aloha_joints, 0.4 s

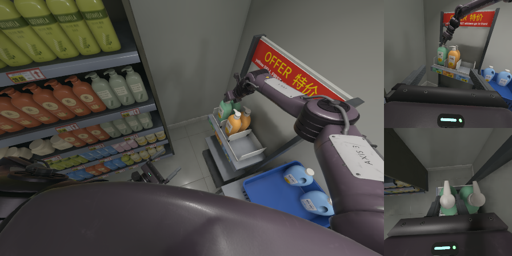R joints 80 12 -101 37 -44 6 -90, 747 -97 439, 42 26 -87, 50 -86 -1, 35. L joints 15 63 -110 108 72 21 -139, 307 152 433, 81 -59 0, -59 -81 0, 110. Torso joints 921. Base. Camera 127 14 1018, 53 10 -84, 19 -98 0
[0.269, 1.096, -1.917, 1.893, 1.255, 0.358, -2.418, 1.00, 1.395, 0.201, -1.768, 0.647, -0.772, 0.101, -1.576, 0.31, 0.921, 0.000, 0.000, 0.000]

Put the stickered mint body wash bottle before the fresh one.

[0.268, 1.096, -1.918, 1.893, 1.257, 0.360, -2.419, 1.00, 1.369, 0.177, -1.781, 0.594, -0.746, 0.121, -1.593, 0.23, 0.921, 0.000, 0.000, 0.000]
